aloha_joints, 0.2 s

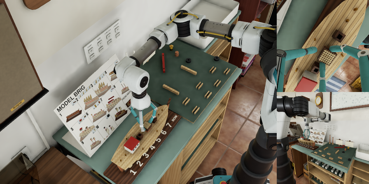R joints 81 36 -88 89 -93 87 84, 524 -89 965, -6 5 -100, -85 53 7, 36, tips 0 -23 199, 22 12 200, -22 12 200. Torso joints 438. Base. Camera 458 686 2112, 7 -64 -76, -100 -4 -6
[1.422, 0.627, -1.534, 1.546, -1.626, 1.511, 1.473, 0.20, 0.000, -0.023, 0.199, 0.022, 0.012, 0.200, -0.022, 0.012, 0.200, 0.438, 0.000, 0.000, 0.000]

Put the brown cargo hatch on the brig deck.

[1.416, 0.615, -1.540, 1.524, -1.623, 1.518, 1.482, 0.12, 0.000, -0.023, 0.199, 0.009, 0.009, 0.197, -0.010, 0.009, 0.197, 0.438, 0.000, 0.000, 0.000]
